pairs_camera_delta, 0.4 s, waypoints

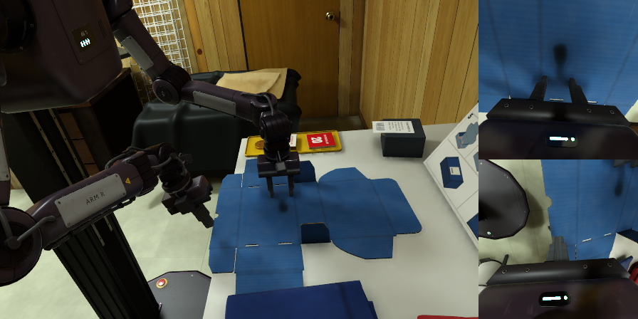R -78 157 811, 47 75 46, 88 -37 -30, 0. L 120 93 918, 15 83 54, -99 9 14, 43. Base. Camera 1405, -15 -83 -54

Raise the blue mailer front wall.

R: position x=+48 y=+14 z=-49 rotation rx=+0.4 ry=-2.7 rz=+4.2 grip=+60 | L: position x=-1 y=+5 z=+5 rotation rx=+0.0 ry=-0.2 rz=+0.1 grip=+1 | base forward=+0 left=+0 turn_left=+0.0
